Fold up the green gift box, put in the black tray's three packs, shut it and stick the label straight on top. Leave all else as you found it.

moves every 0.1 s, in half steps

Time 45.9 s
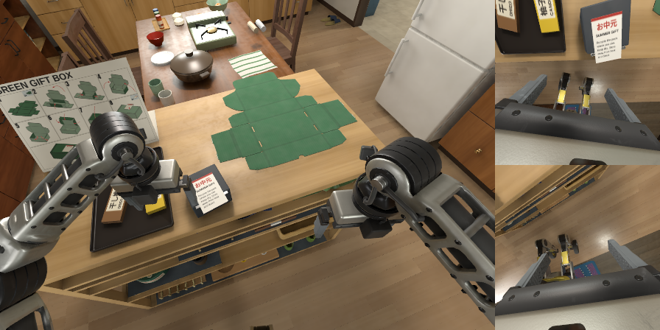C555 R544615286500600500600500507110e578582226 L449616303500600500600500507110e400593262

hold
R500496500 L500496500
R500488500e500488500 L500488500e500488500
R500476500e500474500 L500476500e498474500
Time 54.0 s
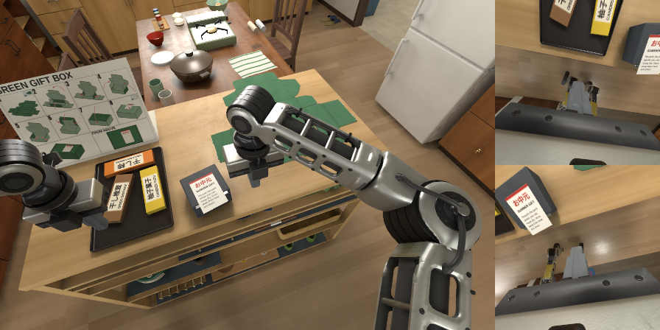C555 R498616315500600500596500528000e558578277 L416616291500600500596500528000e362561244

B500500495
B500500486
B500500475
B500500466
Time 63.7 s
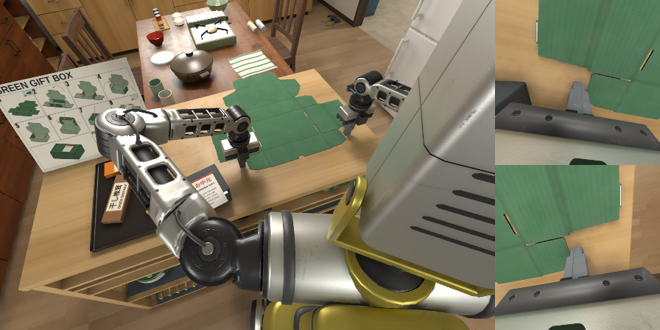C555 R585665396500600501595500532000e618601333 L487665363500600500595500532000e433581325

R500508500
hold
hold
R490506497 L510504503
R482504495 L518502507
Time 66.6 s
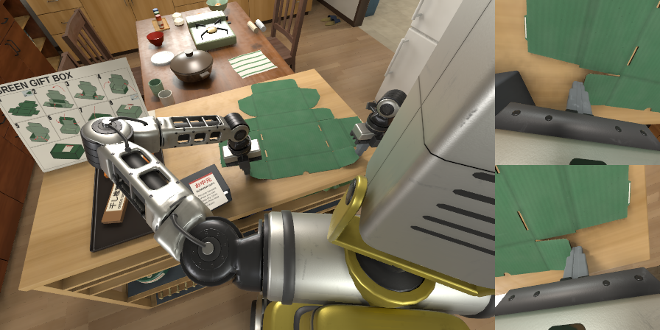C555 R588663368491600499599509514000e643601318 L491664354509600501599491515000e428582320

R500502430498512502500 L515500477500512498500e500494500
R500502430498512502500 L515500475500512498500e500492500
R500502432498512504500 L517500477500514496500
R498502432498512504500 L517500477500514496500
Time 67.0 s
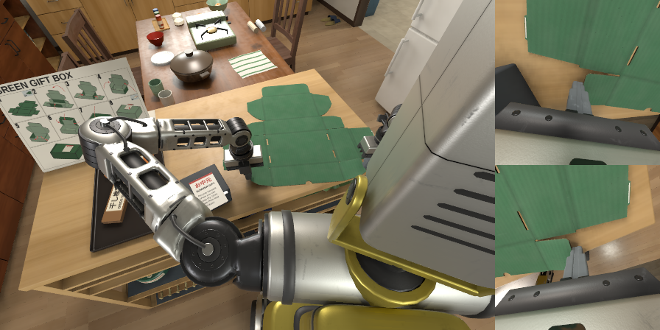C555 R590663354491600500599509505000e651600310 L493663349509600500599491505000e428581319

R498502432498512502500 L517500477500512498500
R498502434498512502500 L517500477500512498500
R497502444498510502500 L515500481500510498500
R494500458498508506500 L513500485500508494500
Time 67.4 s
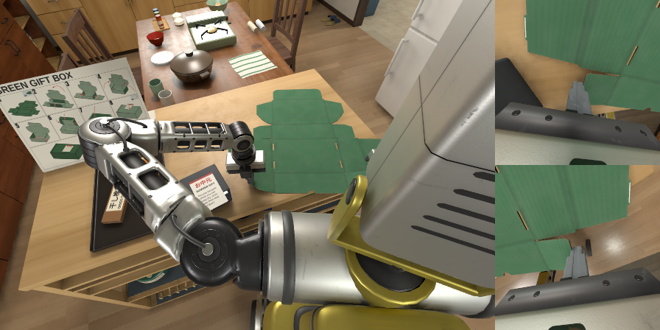C555 R591663342491600501600509496000e657600303 L494663345509600499600491497000e428581319

R489492477501504516500 L515492491499504484500
R483484491502500526500 L518482495498502474500
R484488497501500522500 L516486497499500480500
L510496497499500490500
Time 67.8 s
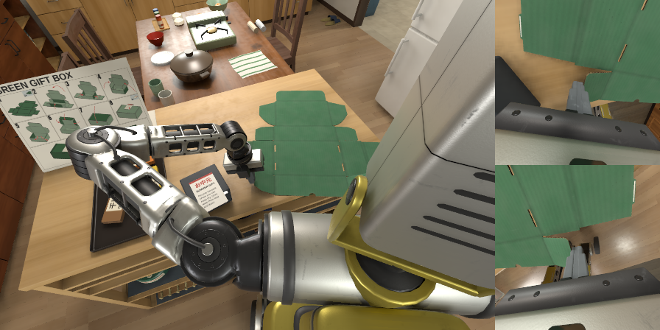C555 R590661339479598502598521494000e660599296 L496661344521598499598479495000e424583315

L508502498
hold
R490500499498498504500 L508502498500500496500
R484492499499498516500 L514494497499500484500
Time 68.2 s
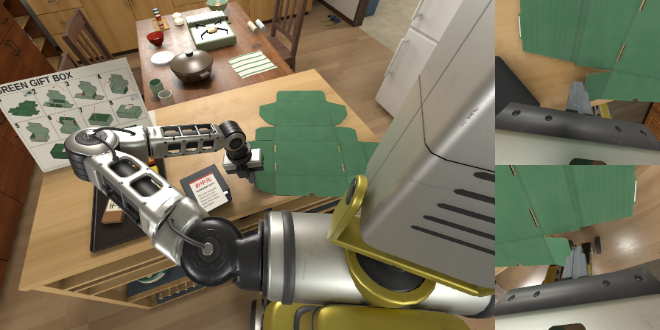C555 R590660339478597502597522494000e661599296 L496660344522598499597478494000e423583314

R478484499502500528500 L522484497498500472500
R472482500502500532500 L528480496498500468500
R468482500502500528500 L530482496498500472500
R470480502501500520500 L530480498499500480500
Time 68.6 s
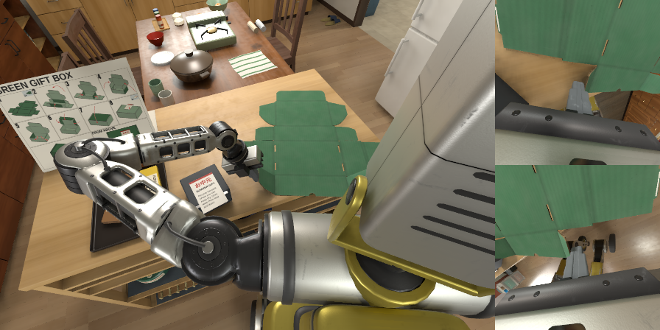C555 R585656339459591503591541495000e663599291 L501656344541591498591459495000e420585308

R464480502501500512500 L534480498499500488500
R458480502500500502500 L544480497500500498500e522484531
R452480503500500496500 L550480497500498504500e535476544
R446490503500500492500e469500558 L554490497500500508500
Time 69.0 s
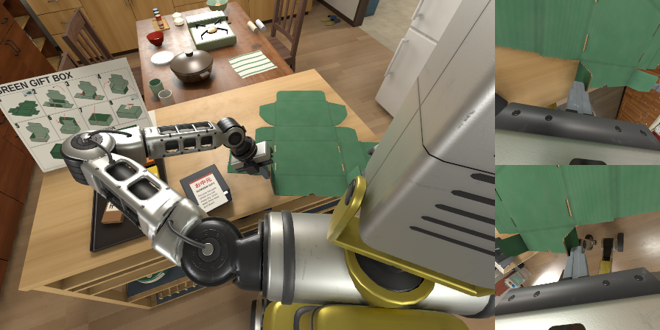C555 R577652339456590503590544495000e660600297 L510652343544590498590456495000e423583314

R442502503499500490500e462500564 L558502497501500510500
R444518503499500490500e458510561 L556518497501500510500
R450530503500500492500e457514553 L550530497500500508500
R460538502500500492500 L538538498500500508500
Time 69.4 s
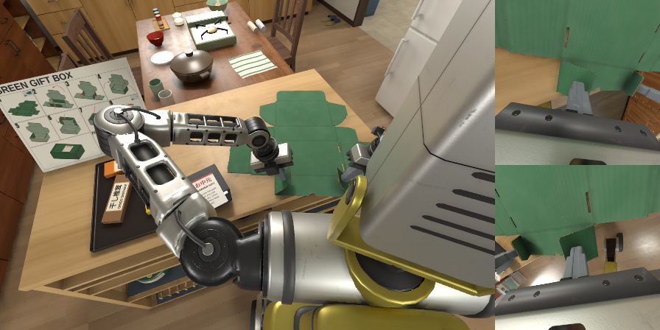C555 R565655340462593502593538495000e651602310 L522655342537593498593463495000e435580326

R472542502500500492500 L528542498500500508500
R484536501 L516536499
R494526500 L506524500
R498512500 L502512500
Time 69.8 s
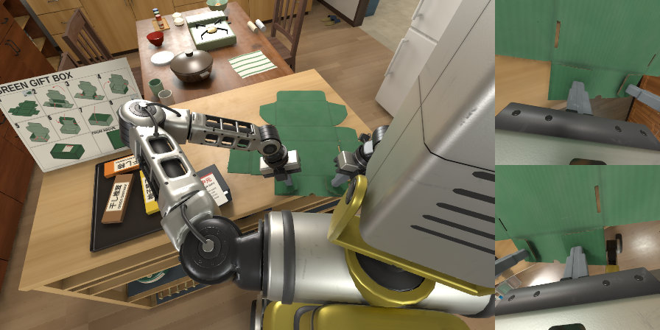C555 R561662340466594502594534495000e647605314 L526662342534594498594466495000e442582332

R500502500 L498502500
R506486500500500502500 L494486500500500498500
R514466499500500504500 L486466501500500496500
R530454498500500506500 L470452502500500492500
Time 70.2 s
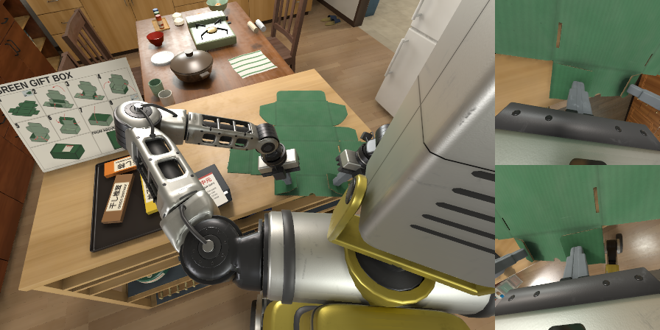C555 R562659340464593502593536495000e648604312 L524659342535594498593465495000e439581330

R546454497501500510500 L456452503499500490500
R560466496501500512500 L440468504499500488500
R564480496501500512500 L436482504499500490500
R540492498 L458494502500500494500
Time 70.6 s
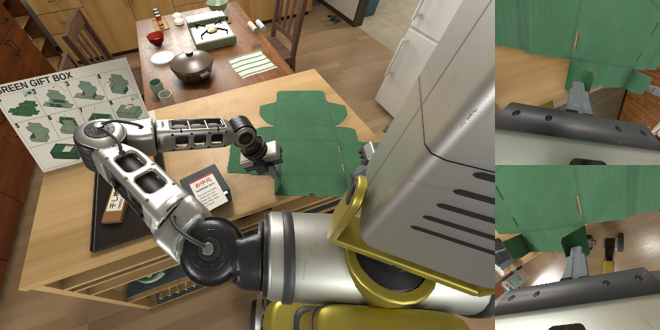C555 R574652339457590503590543495000e658600300 L513652343543590498590457495000e425582316

R514498499 L486498501
hold
hold
hold
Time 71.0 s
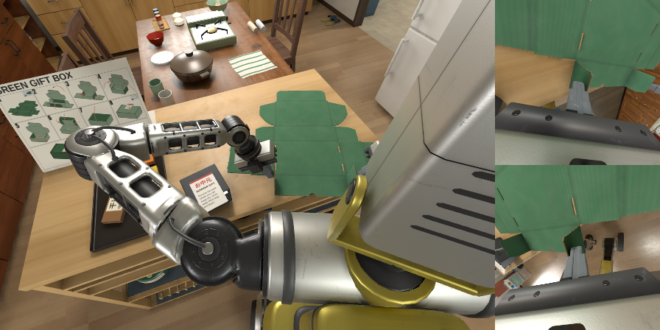C555 R576651339456590503590544495000e659600298 L511651343544590498590456495000e424583314

R520498507500500496500 L481498509500500504500
R543496519499500490500 L459496522501500510500
R555488545499500486500 L451488551501500514500e500484498
R554484569499500482500 L454484577501500518500e519478521
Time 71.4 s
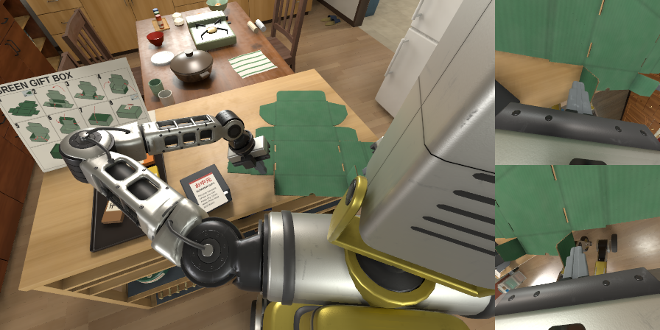C555 R583650344462593502592538495000e660598297 L504650348538593498592462495000e423581313

R549488587499500480500 L462488594501500520500e534478538
R542494594499500480500e465488556 L470494598501500520500
R534504596499500480500e458486563 L478504599501500520500
R528512597499500480500 L486512601501500520500
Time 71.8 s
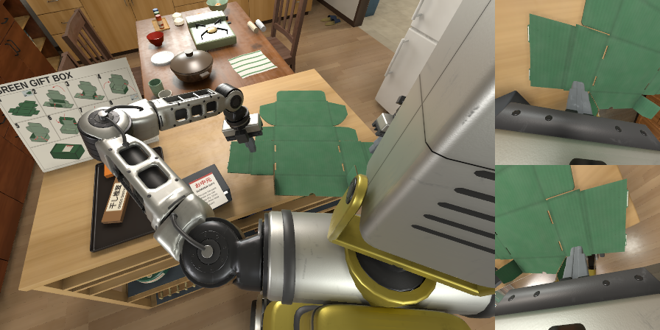C555 R592649364476597501597524494000e653595309 L497649369524597499597476494000e432577323

R522520599499500480500 L490520601501500520500
R518524599501500480500 L494524599503500520500
R518534593501500478500 L494534595503500520500e581518555
R515542587501500478500 L495542590503500520500e589526553
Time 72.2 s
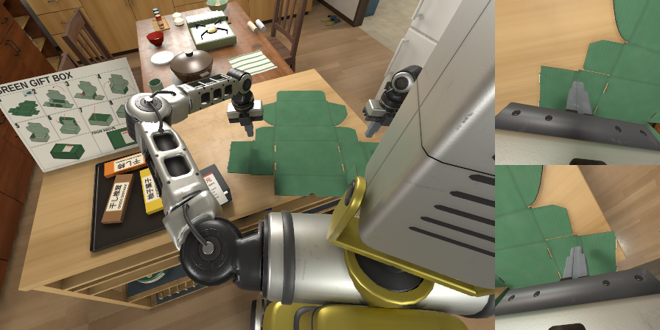C555 R597654384490600500599510494000e639596323 L495654390510600499599490494000e448580335

R510548568501500482500 L500548568503500518500e581528541
R505548544501500488500 L500548542503500514500
R501540520502500494500 L501540520
R500534506 L500534506
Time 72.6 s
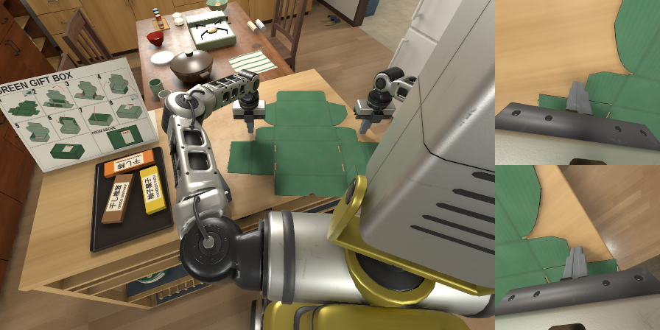C555 R598663395499600499600501494000e627599329 L495663401500600500600500494000e461586341

R500520502 L500520502
L500506500
hold
hold
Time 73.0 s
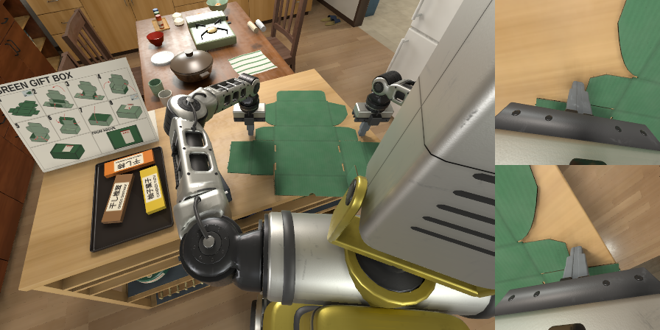C555 R598665395500600500600500494000e626600329 L495665401500600500600500494000e461588341

R488504501 L510502499
R478504501 L518502497
R478504501500500500500 L518502497
R488500499 L508500500
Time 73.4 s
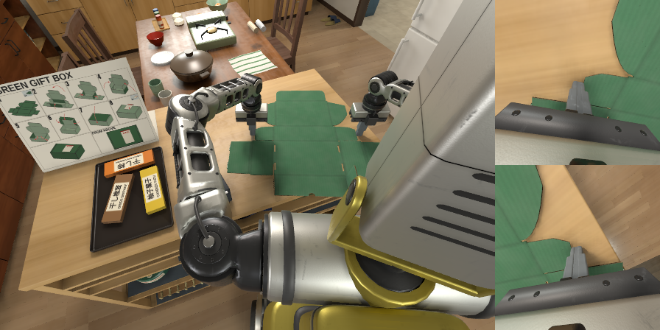C555 R596665395501600500600499494000e625600330 L496665401499600501600501494000e462588342

R488490499 L510488499
R486476499 L514474499
R482464501 L518464497
R478460501 L522462497
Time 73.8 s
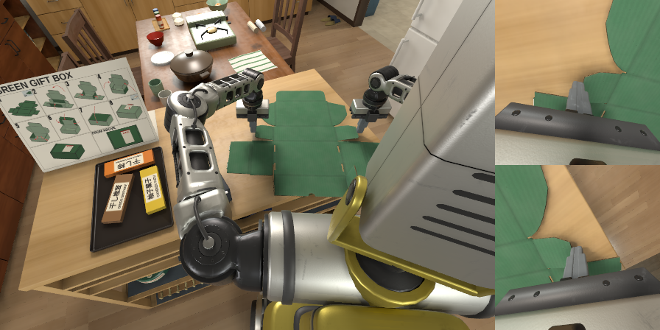C555 R595660395502600500600498494000e625598330 L497660401499600501600501494000e462585342

R472462502 L526462498
R472470502 L528470498
R490498501 L508498500
R512530499 L486530501e492510498
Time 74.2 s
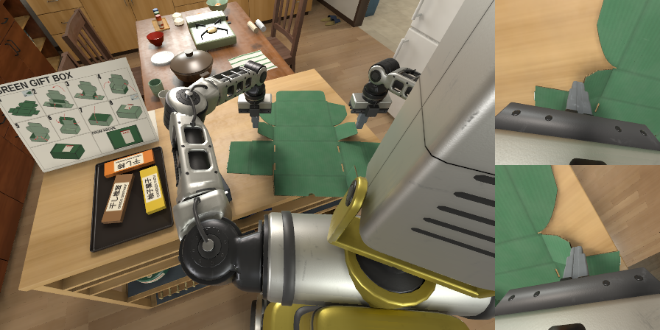C555 R593656395501600500600499494000e624596331 L499656401499600501600501494000e462583341

R522552499e512518493 L478554501e492522500
R514552499500500504500 L486552501500500496500
R498528500501500514500 L502528500499500488500
R482500501501500524500 L518500499499500478500
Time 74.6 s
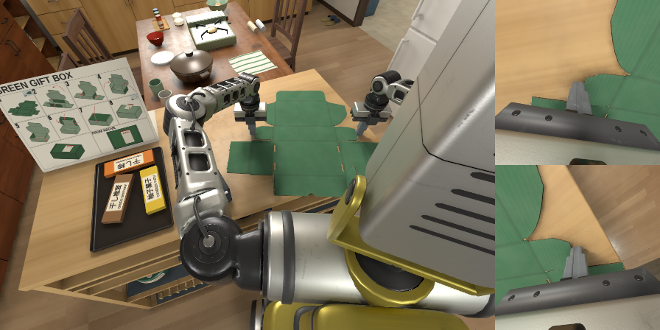C555 R595664395494600500600506494000e626600330 L497664401505600500600495494000e460587341

R478482501504500530500 L524482499498500470500
R474476502504498534500 L526476498498500466500
R472474502502498536500 L528476498498500464500
R468474502502498536500 L530476498498502464500
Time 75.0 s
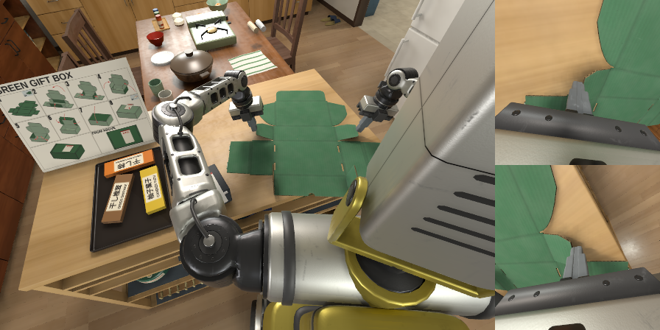C555 R593659395472596502596528494000e631601327 L499659401527596499596473495000e454589339

R462480502502498534500 L534480498498502466500
R458484502502500532500 L538484498498500468500
R462484502501500522500 L534486498499500478500e496502498
R464480502501500512500 L536480496499500488500e504496502
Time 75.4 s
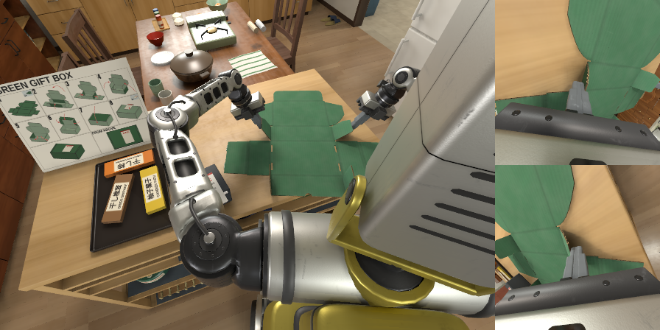C555 R586655396455589503589545495000e633604325 L506655400545589498589455494000e451592338

R456478503500500502500 L544476495500500498500e514488507
R450480503500500496500 L548480497500500504500e523484511
R446490503500500492500 L554488497500500508500e535484514
R442504503499500490500 L558502497501500510500e543488515
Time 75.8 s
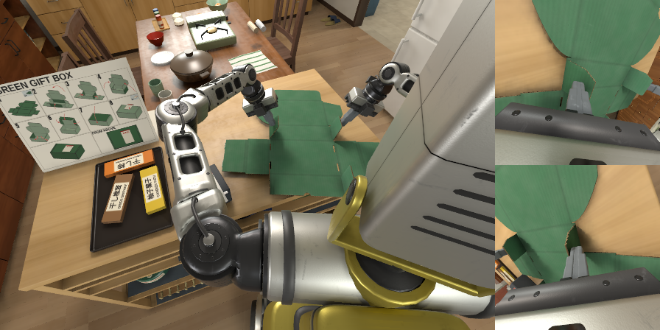C555 R575652396458591502591542495000e628602328 L517652399542591497591458495000e456589340

R444518505499500490500 L558518499501500510500e547498515
R450530505499500490500 L550530497501500510500
R462540502499500490500 L538540496500500508500
R474544500500500492500 L526542498500500508500
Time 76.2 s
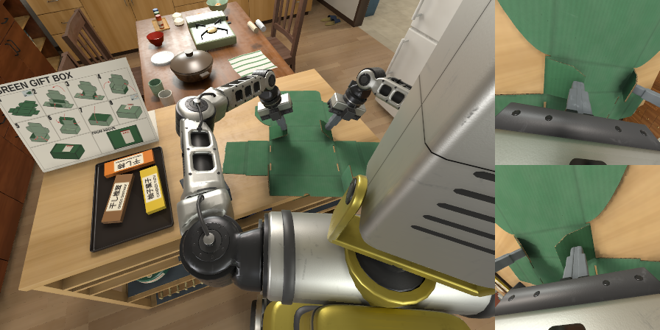C555 R565658397465594502593535495000e619603332 L527659399535594498593465495000e466590343

R486536501 L516534499
R494526500 L508524500
R498514500 L502514500
R500504500 L500506500
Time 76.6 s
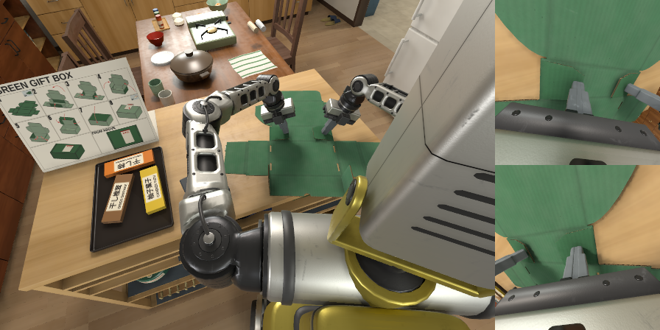C555 R563663397466594502594534495000e616605332 L528662399534594498594466494000e469592343

R506484500 L496488500500500498500
R514464499500500504500 L486470501500500496500
R530452498500500508500e536476492 L470454502500500492500
R544452497501500510500 L454452503499500490500
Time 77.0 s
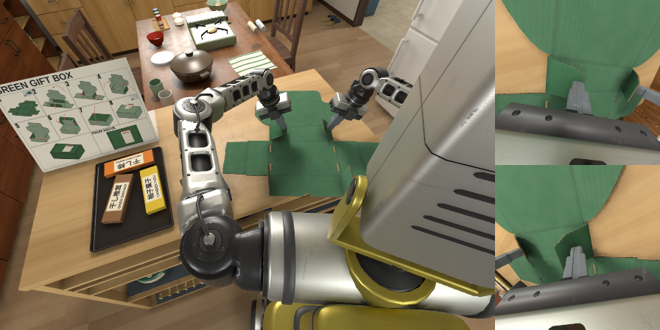C555 R568655396462593502592538495000e621602332 L524655399538592498592462495000e464590342

R560464498501500512500 L440466504499500488500
R564482496501500512500 L436482504499500490500
R542494498e525504488 L458494502500500494500e473496490
R514498499e508500496 L484498501
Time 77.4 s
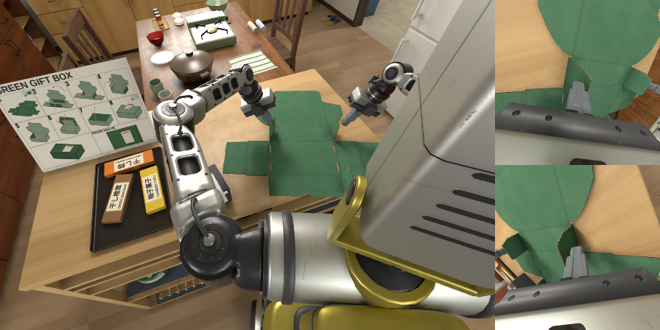C555 R578652396457590503590544495000e629602328 L514652400543590498590457495000e455589339

hold
hold
hold
hold
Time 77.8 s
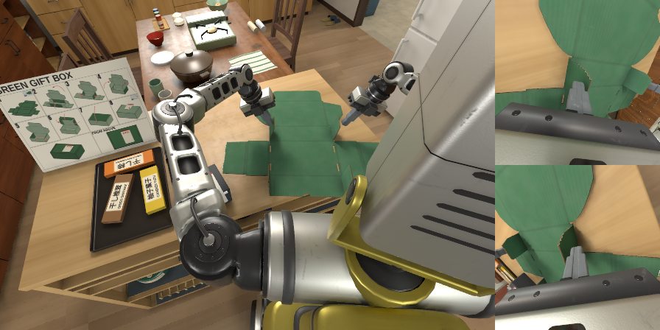C555 R578651396457590503590543495000e629601328 L514651400543590498590457495000e455589339

R506470498 L496474500
R508440496502494500500 L490450497
R491436485510476499500 L487444481500506500500
R466452472518456497500 L488456463502516502500
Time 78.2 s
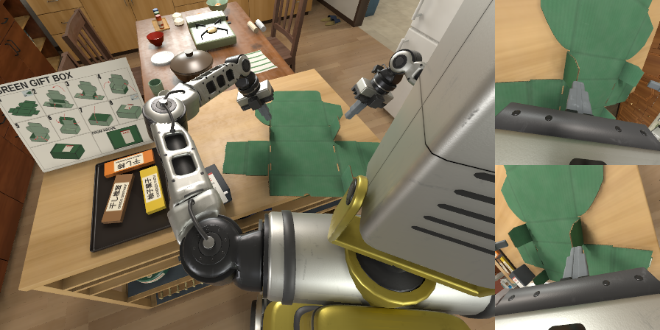C555 R577641394457590502590543508000e631598327 L511642397543590497590457492000e452585338

R450472463524448497500 L491470450508534508500
R441486459524446497500e504492498 L495480442513550511540
R439498460522446497500 L496488438513558513540e483478487
R436502462522448497540 L494494436513560513540e485480489
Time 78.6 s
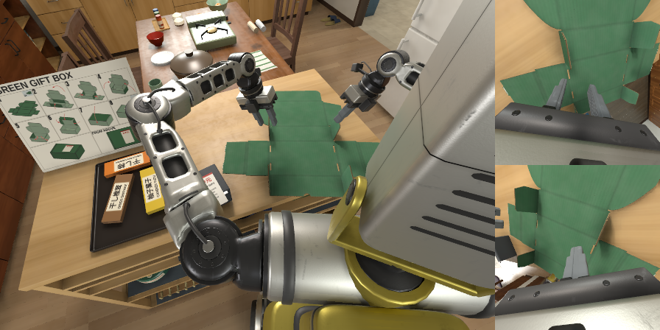C555 R565638385459591501579535550000e631596327 L510638384533594491583467456053e446580334

R436508462522448497540 L494496436515560513540e483482487
R434510464524446497540 L496498436513560513540
R434514466524446499540 L498498436513558513529
R434520470522448497540 L498500436513558513500
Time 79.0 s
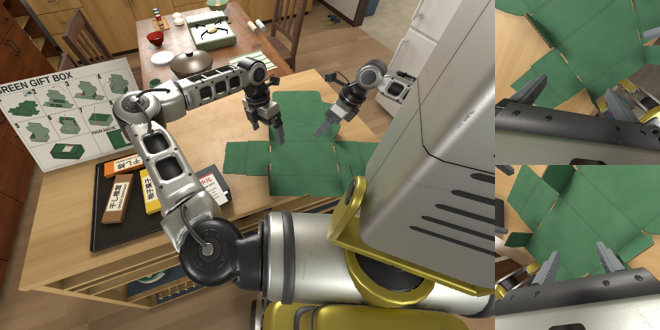C555 R551641377460592501553522582080e627598329 L510638370519598490558481420110e443577332

R434524474522448497500 L498500436513558513500
R434528476524446497500 L496502438513558511500e491484490
R439536478524448497500 L498502438515558511500
R445544479522452497500 L498504436515558513500
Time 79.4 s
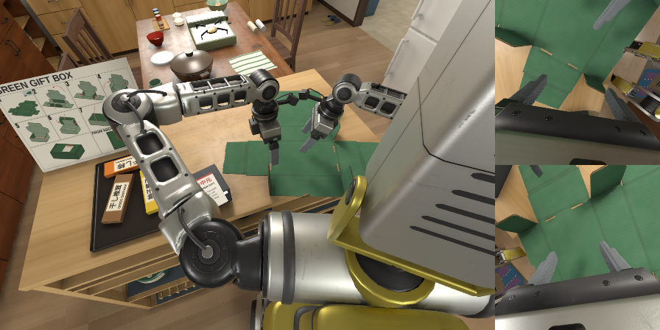C555 R537648372462593502517505598080e619601332 L509638357506600496519495402110e441574329

R457554485514466499500 L498508436511550511500
R467560490506484500500 L499514442509540510500
R480556495502496500500 L502530460504522506500
R490544497e492516498 L505546480
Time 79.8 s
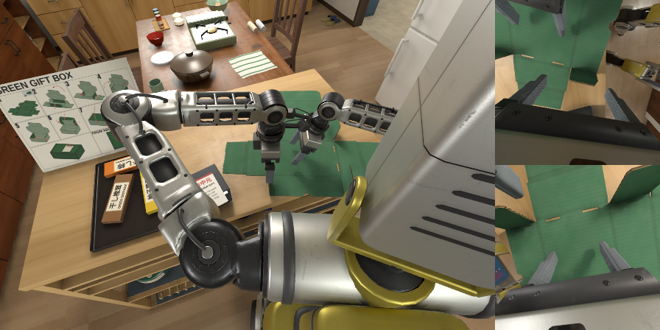C555 R531660370463593502505500600080e614607333 L509643346500600500494500400110e440574329

R498524500 L506558494
R500508500 L504560504e509522512
L500552506
L500538504
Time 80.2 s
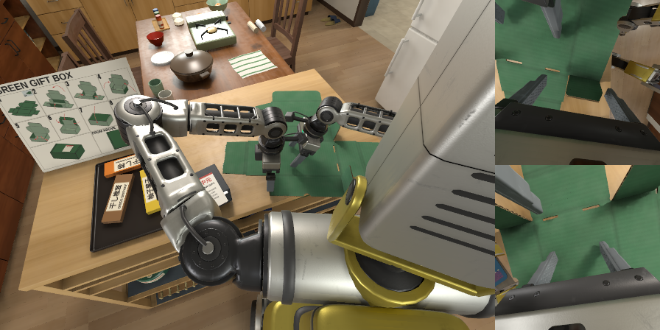C555 R530662370463593502505500600080e613608333 L510655346500600500495500400110e442579331

L500520500
hold
L500500500
hold
R500502500
R498512496 L500500498
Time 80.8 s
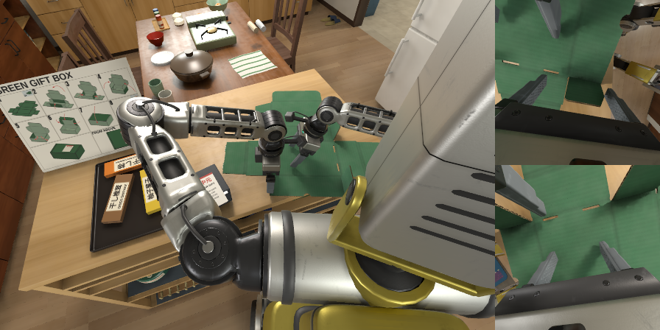C555 R530662370463593502505500600080e613608333 L510656346500600500495500400110e442581332

R496524494
R496526496 L498500498
R498528498 L498500500
R500530498 L498502508
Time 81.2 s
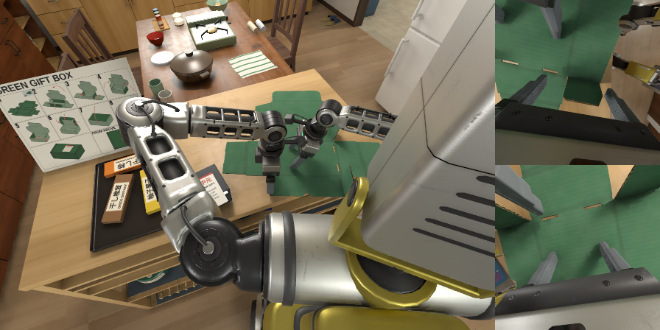C555 R530664370462592502506500600080e613609332 L510656346500600500495500400110e442581332

L499502516
L501496516
L501490514502500500500
L501486516504500500500
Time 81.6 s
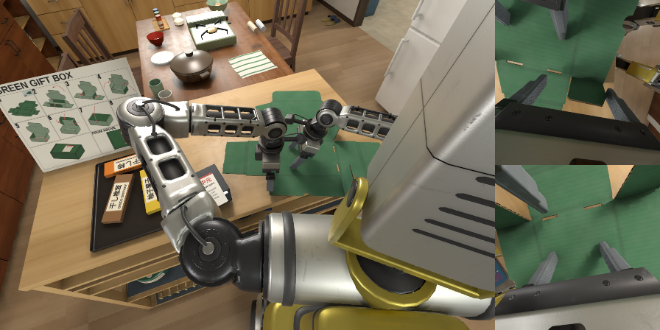C555 R530664370462592502506500600080e613609332 L510655348500600500495500400110e442580332

L499484518506500500500
L499482520506500500500
L499480524506498500500
L502478528508498500500
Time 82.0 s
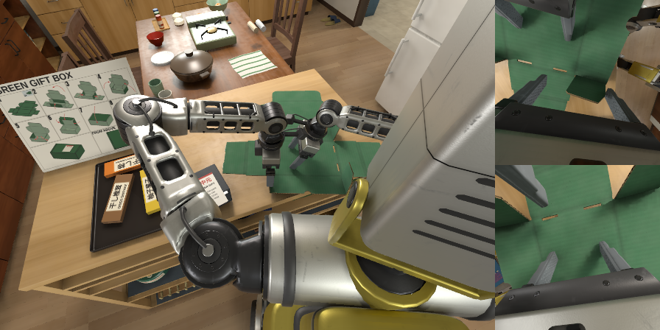C555 R530664370462592502506500600080e613609332 L510651350500600503495503400110e442579331

L502476532510500497500
L500476536512500497500
L500476540512500499500
L501480544512500499500
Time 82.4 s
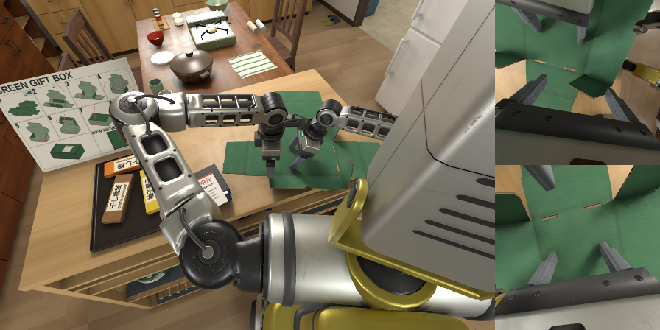C555 R530664370462592502506500600080e613609332 L510646355500600508495508400110e442576331

L501484548512500499500e508486502
L501490552512500499500
L501496556
L501504556506500500500
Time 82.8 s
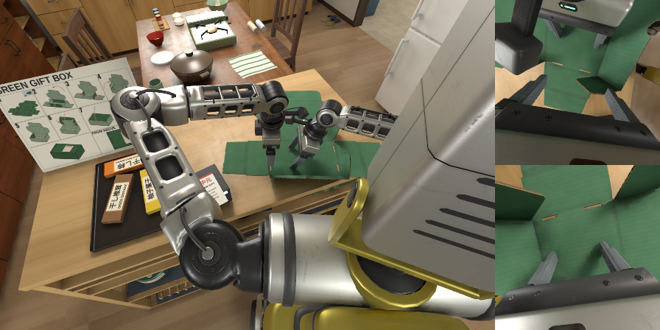C555 R530664370462592502506500600080e613609332 L511642365501599514495514401110e444575332

L501510556
L501516552
L501516548
L500494540500500500500
